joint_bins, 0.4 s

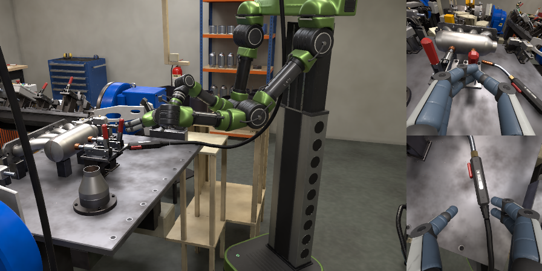R joints 0 3 122 27 -84 108, 571 -194 113, 46 -19 -87, -37 -93 1, 60, tips 0 -39 146, 12 38 146, -12 38 146. L joints -6 39 63 72 -85 28, 782 -33 193, 66 -66 -37, -71 -71 1, 0, tips 0 4 144, 12 -2 143, -12 -5 146. Torso joints 761. Camera 1157 1284 617, -45 -83 -33, -88 48 0

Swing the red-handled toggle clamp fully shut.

127 128 128 127 128 129 122 128 128 128 128 128 128 128 128 128 127 133 121 127 130 128 0 128 128 128 128 128 128 128 128 128 128
